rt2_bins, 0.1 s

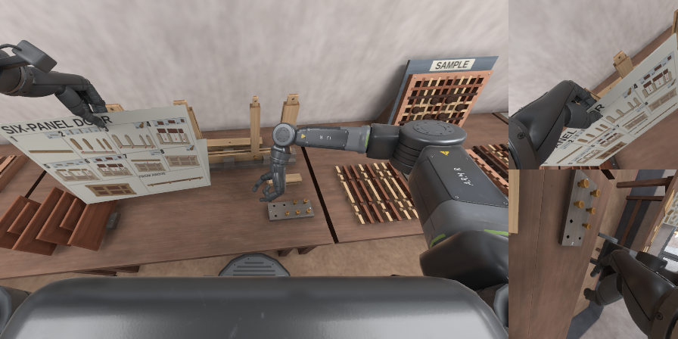R 332 -17 145, -23 74 -63, -66 -60 -46, 15, tips 15 26 124, 15 68 126, 6 43 74, -10 40 66, -22 39 60. L 394 371 410, 0 0 -100, -100 -2 0, 0, tips 16 -41 125, 22 -54 125, 5 -52 125, -12 -50 121, -28 -51 109. Base. Head 0 55. Camera 63 1 677, 57 0 -82, 0 -100 0

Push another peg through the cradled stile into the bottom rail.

0 124 115 129 127 141 127 216 128 128 128 128 128 128 128 128 128 128 128 128 128 128 128 128 128 128 128 128 128 255 128 128 128 128 128 128 128 128 128 128 128 128 128 128 128 128 128 128 128 128
